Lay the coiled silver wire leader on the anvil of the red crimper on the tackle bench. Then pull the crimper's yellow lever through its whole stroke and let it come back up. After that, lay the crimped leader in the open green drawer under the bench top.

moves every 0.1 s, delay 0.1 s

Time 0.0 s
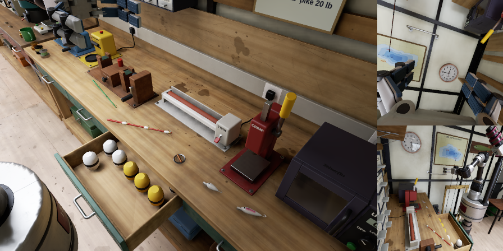C542 R463538363579512440561502580120e387494332

hold
R501504500502500501500
R503510500506501502500
R506517500511502503500
R507524500515503504500
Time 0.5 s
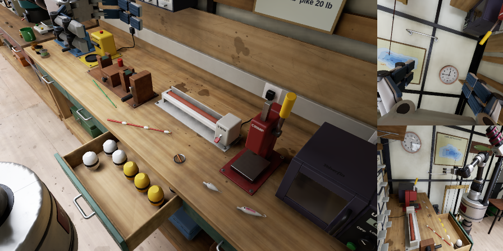C542 R464539363578515440561500579120e387494332

R507528501518503505500
R506529502518503505500
R506529504519504505500
R505529505519504506500
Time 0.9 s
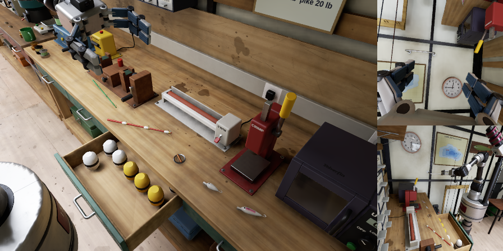C542 R467552363574535442566484574120e389494332

R504529506519505506500
R504529506519505505494
R504530507519506505500
R504530508518506505490
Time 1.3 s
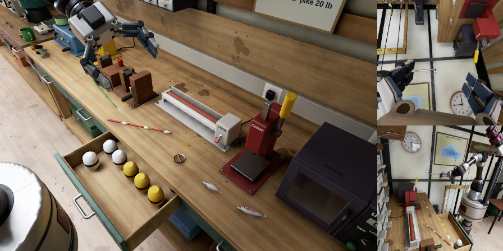C542 R469564366566555450572470562119e390495332

R503529508518506505500
R503529509518506505495
R503530509518507505500
R504531510518507505495
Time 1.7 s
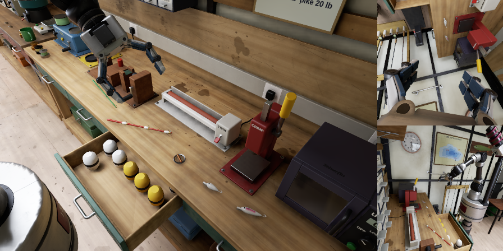C542 R470576369558571460580461546106e393495333

R504531510518508505500
R503530510518508505495
R504530511518508504500
R505531511517508504495
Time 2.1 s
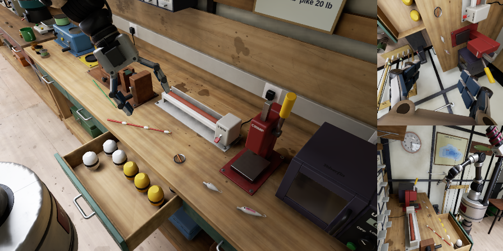C542 R472588373550582472586458528100e396496334

R505532511517508505500
R504532511517509505495
R504532512518509504500
R505533512517509504495
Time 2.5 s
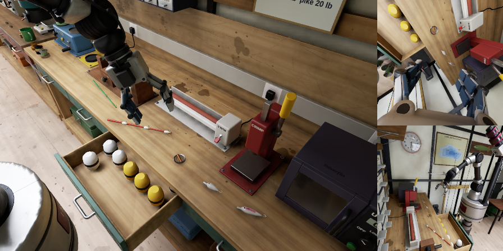C542 R474602378541591489591459504090e401497335

R505533512517509504500
R506533513517510504495
R505534513517511504500
R505534513516510503494
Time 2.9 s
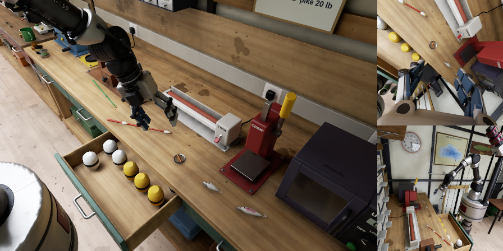C542 R476616384535593506592466481083e408500338

R505535513516511503500
R505535512516511502495
R505535512516511502500
R504535512516511501500
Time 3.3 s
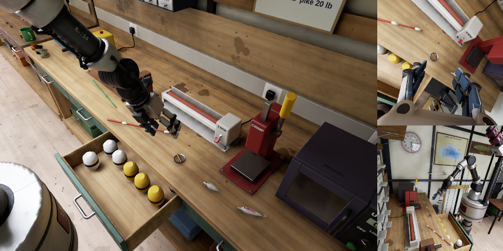C542 R479631389534591522589476460075e417506343

R504536511516512501500
R504537510515513500500
R503537508515513499500
R503536506514514498500
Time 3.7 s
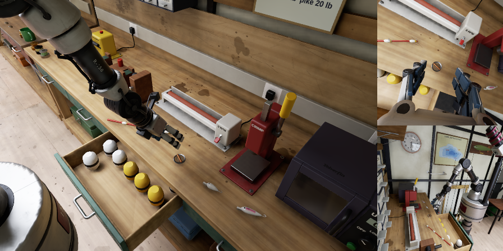C542 R481645393539585535580488441075e427515349

R503534502513513498500
R502532499512513497500
R501526497510511497500
R500518497506507497500
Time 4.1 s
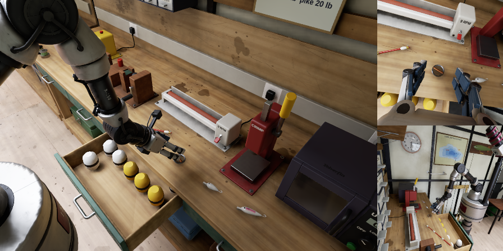C542 R482659394549576542566498425075e436528356

R500510498503504498500
R500506498502502499500
hold
hold
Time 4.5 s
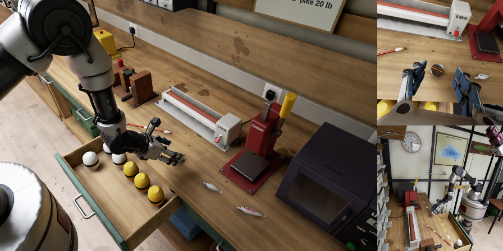C542 R482663393554573543562500422075e439535359

hold
R504506505500500500497
R509512510500500500492
R513517513
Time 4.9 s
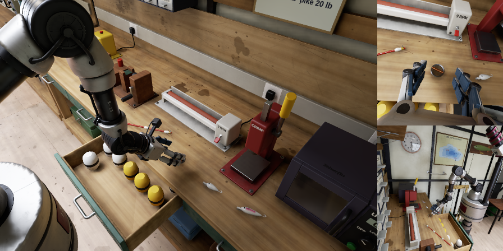C542 R483665394554573543562500422074e440536359

R514517513500500500494
R511515511
R508511508
R505509505
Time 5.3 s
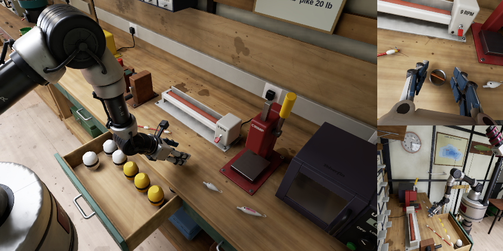C542 R488671399553573543562500422065e442543362

R504507503
R502505501
hold
R500500500
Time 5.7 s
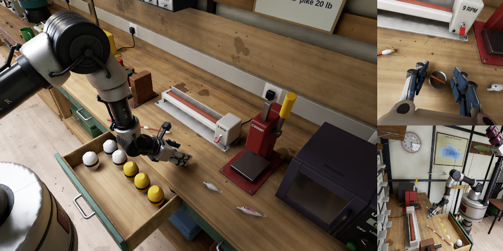C542 R490674400554573543562500422065e443546363

R500500500500500500479
hold
hold
hold
hold
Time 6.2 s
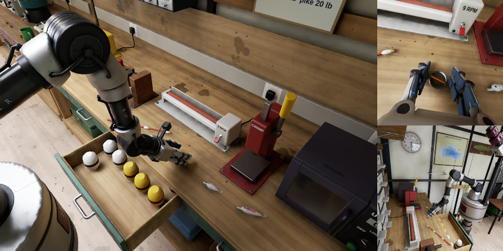C542 R490674400554573543562500422053e443546363

hold
hold
hold
R502489498500500500505
R507477495500501500500
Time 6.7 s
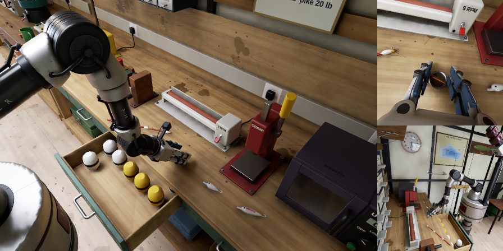C542 R490674400553573543562500422047e443546363

R519469488500504500500
R530469481500507500500
R540475475501509498500
R546482471502510496500
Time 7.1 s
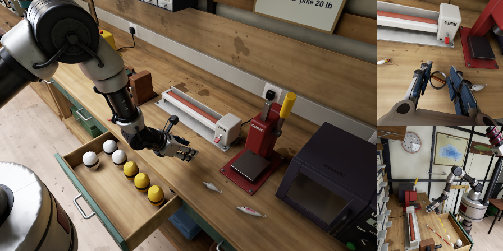C542 R499661395556573539557500418047e443537357

R549489469503510495500
R551493470503510494500
R552498476503508494500
R553502484502507494500
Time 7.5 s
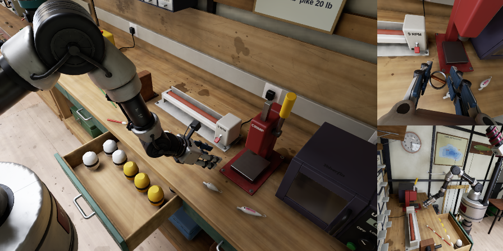C542 R519657382566567534545500411047e448537348

R552506497501505496500
R550509509501503498500
R546510517
R543511519
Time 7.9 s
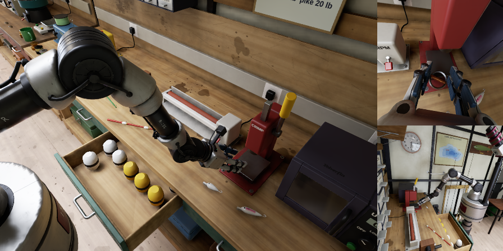C542 R538659381571563531540500408047e455547345

R533510516
R523510512
R514510508
R508510506500500500514
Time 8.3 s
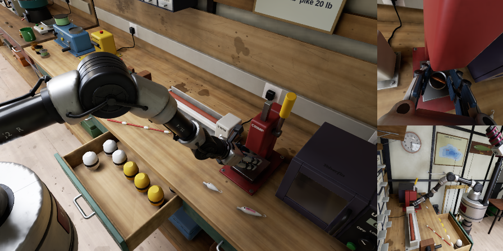C542 R554664387571563531539500408047e459560346

R503507503
hold
hold
hold
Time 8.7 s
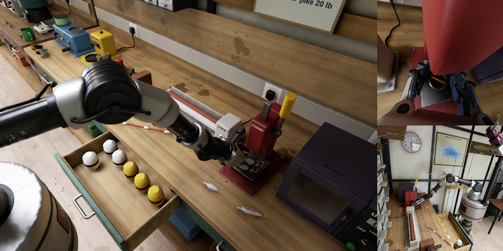C542 R555666388571563531539500408061e460564347

hold
R490494497
R481486492
R474479489
R470476487
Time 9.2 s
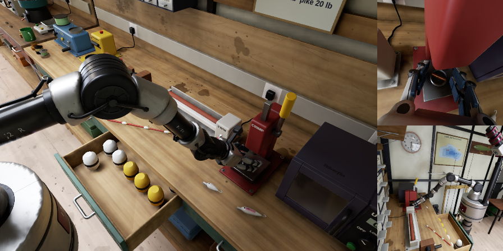C542 R551664386571563531539500408061e459559346

R466471485500500500500
R466464483
R473455483502502500500
R484449484504505501497
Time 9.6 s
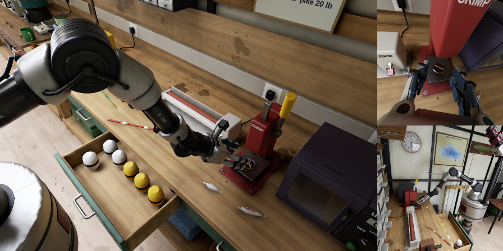C542 R538652380572563531539500408061e453541344

R496446486506507501500
R505445487507507501500
R509445487507507500500
R510443487507508500500
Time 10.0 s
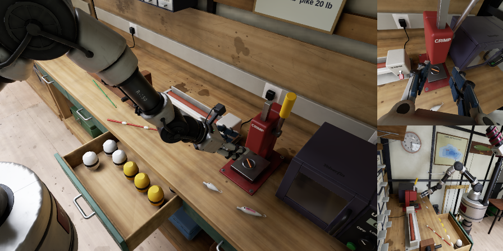C542 R535630375573561530532508406058e443524338

R509444489507508500500
R510443489507508500500
R510445488507507501497
R510444488508507500500
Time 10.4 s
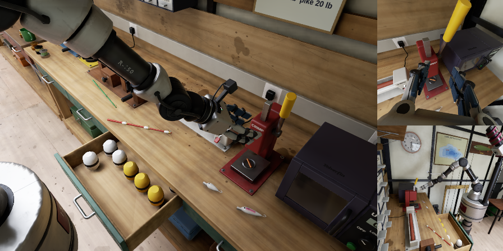C542 R538607370577558527521517404058e434513332

R510444489508507500500
R513448490507507500493
R524462497505505500500
R534481504503503500490
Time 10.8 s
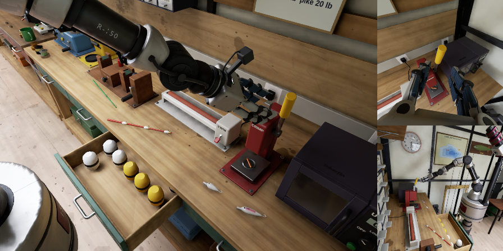C542 R542587365579556526513527404054e425506327

R538499509
R534507509501501499493
R526510507
R519510505
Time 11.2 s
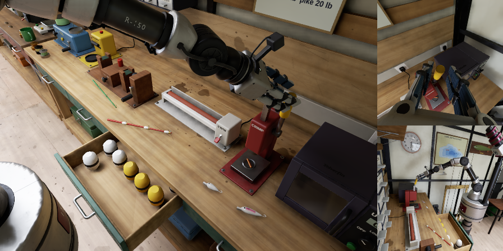C542 R557581368580555525508531405039e434512329

R511508504
hold
hold
R499499499500500500481
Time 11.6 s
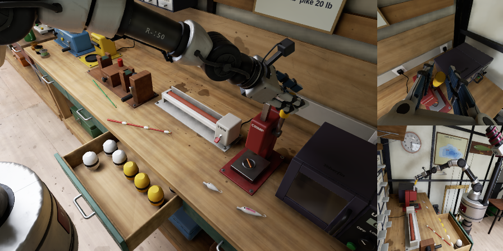C542 R562584369580555525508531405038e438517330

hold
hold
hold
hold
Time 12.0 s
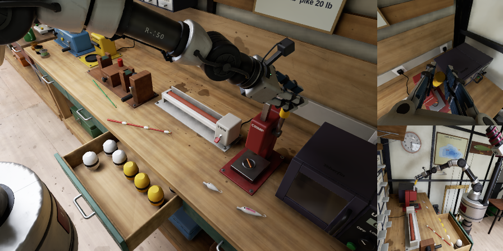C542 R562583369580555525508531405024e438516330

hold
hold
hold
R495502496502501497500
R491505491505502493500
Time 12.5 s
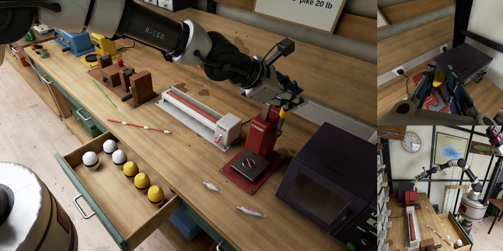C542 R562583369580555525508531405024e438516330

R485509485509502490500
R481513481512501489500
R479518478514500489500
R479523477515498490500
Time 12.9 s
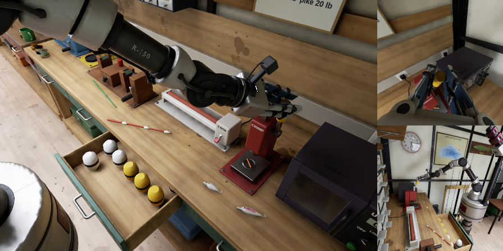C542 R557587364587539530513541410024e436514327

R479528477515496493500
R480533477515493495500
R481538479515491496500
R483542481515489496490
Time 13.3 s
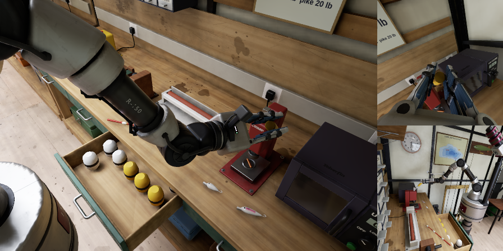C542 R548596355589517542526556422024e443519321

R486544485514488496500
R489545488513487496500
R493541493510489497500
R495536496508490499500
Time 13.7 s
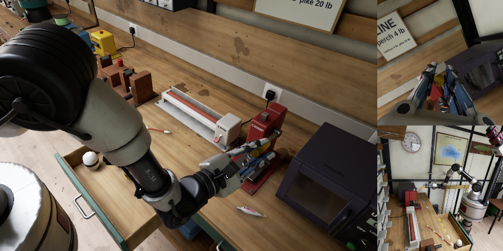C542 R542612348582498558545566439025e457538311

R498528499506492500500
R498522500504494501500
R499520501
R499521502500497504500
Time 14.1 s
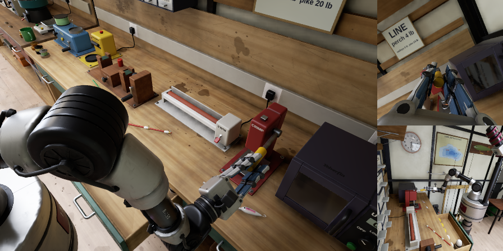C542 R541622346575486565555567450024e464554306

R499523502
R498523502
R499523502
R499523502
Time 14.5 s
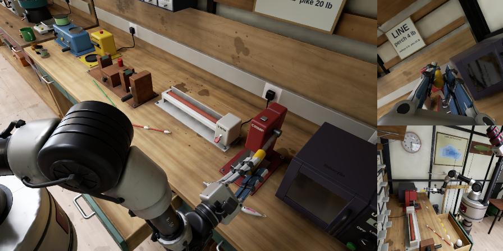C542 R541625346573484566557567453024e465559305

hold
hold
R499513502
R499503503
R500493503495501507500
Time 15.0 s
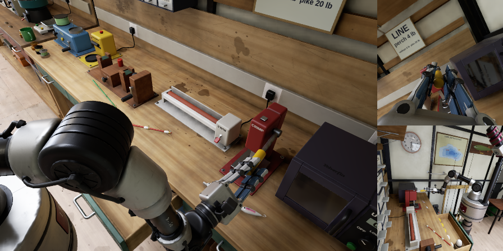C542 R541624346574484566557568453024e465559306

R500484504494504508500
R502474506493508508500
R504469508492510508504
R508464512490511508500
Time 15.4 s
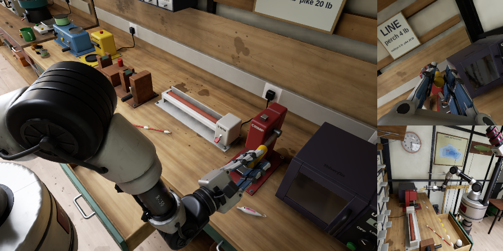C542 R541616347580497561546568443024e461545308

R511461515489511507500
R515462518488511506500
R518463520487511506500
R521468522486509507500
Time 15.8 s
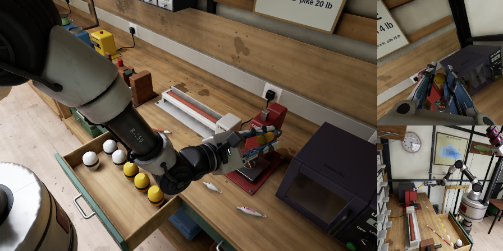C542 R546600352588516544527559424025e447523318

R523471522486507508500
R523477522486504509500
R523481520487502510500
R522486519488500510500
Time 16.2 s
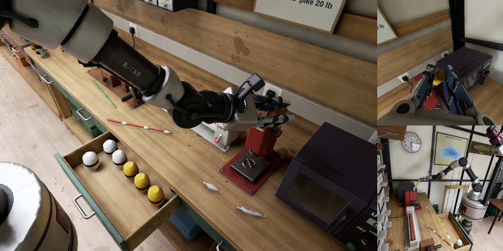C542 R554588362588537530513543410024e436513326

R520489517490499510500
R516493512493498508500
R511496508496498505511
R507499504
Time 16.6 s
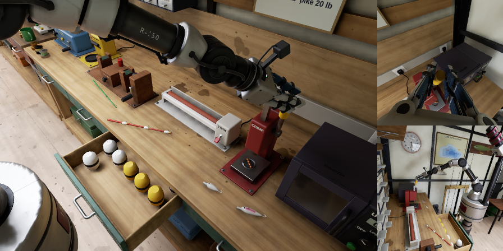C542 R561584368580555524508531405024e437515330

hold
hold
hold
hold
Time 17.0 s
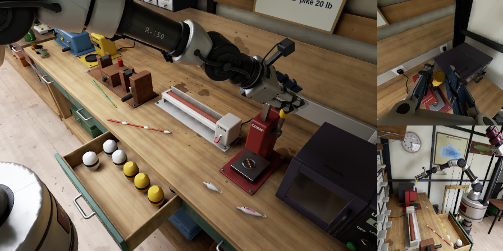C542 R562584369580555525508531405035e438516330

R500500500
hold
hold
hold
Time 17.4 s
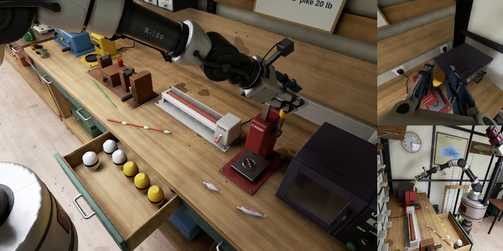C542 R562583369580554525509531405036e438516330

hold
R490494497500500500510
R479489493500500500522
R465486489
R457493488499499500518
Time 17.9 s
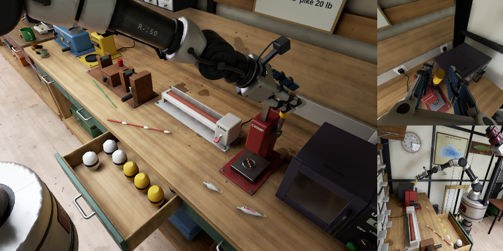C542 R558581368580554525509531405043e435513329

R462514494497497501500
R471536502494495501500
R482552509492493501500
R489555511492493500500
